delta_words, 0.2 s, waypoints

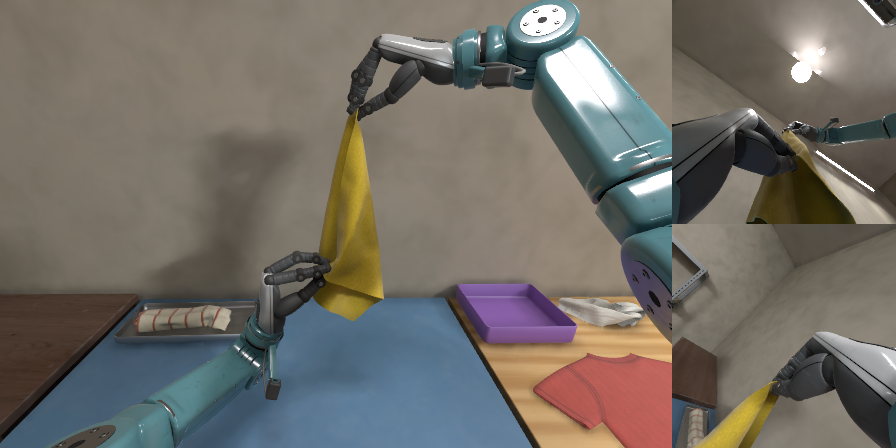R 28 -1 475, -64 71 29, -64 -71 30, 0, tips 12 39 125, 18 47 124, 3 48 125. L -20 235 435, 89 -42 15, 41 91 8, 0, tips 14 -38 126, 20 -48 125, 4 -50 125. Base. Head 0 20. Camera 1312, 0 34 94, 100 0 0

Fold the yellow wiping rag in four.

R right 0t505520493i501490496m501495497 Lt502479492i499512495m501504498 B500500500
